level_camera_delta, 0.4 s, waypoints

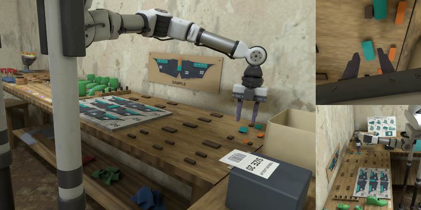R 330 232 791, 0 100 1, 89 0 -45, 40. Base. Camera 280, 1 24 97, 100 -6 0

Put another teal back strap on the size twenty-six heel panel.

R502529506500500500496 B500500500
